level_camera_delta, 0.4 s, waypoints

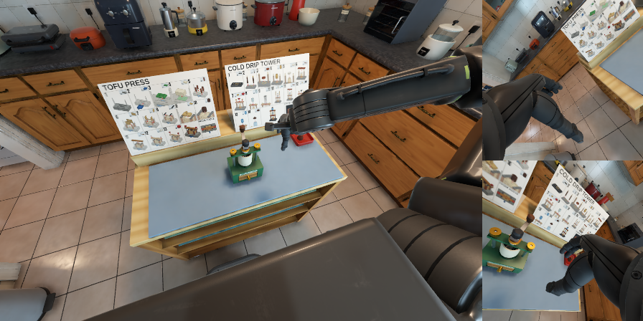R 130 380 356, 0 100 0, 4 0 100, 60, tips 13 3 104, 20 76 105, 5 76 105, -8 34 56, -17 33 50. L -547 278 45, 0 100 0, 29 0 -96, 81, tips 13 10 103, 18 -89 104, 3 -89 105, -11 -90 102, -24 -88 86. Base. Head -17 54. Camera 1465, 0 81 58, 100 0 0

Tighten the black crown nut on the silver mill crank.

done
